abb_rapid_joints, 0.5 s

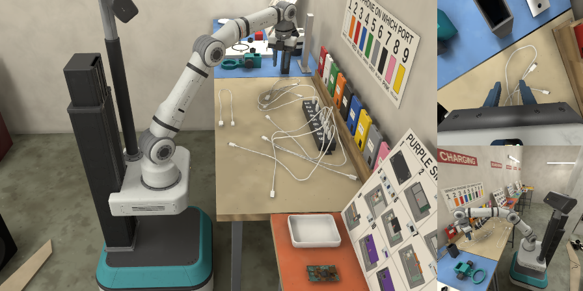R joints -34 33 51 0 96 -31, 569 343 93, 0 -1 -100, 90 -43 0, 38. Torso joints 208. Base. Camera 280 -1175 772, 1 81 -59, 100 -2 -1
MoveAbsJ [-34.1,33.1,51.2,-0.3,95.9,-30.6], vmax, fine, tool0;
g_MoveTo 38.0;
Set_torso [207.9];
Set_base [0.0,0.0,0.0];

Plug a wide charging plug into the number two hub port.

MoveAbsJ [-35.2,29.4,60.6,-18.1,112.1,-40.5], vmax, fine, tool0;
g_MoveTo 46.0;
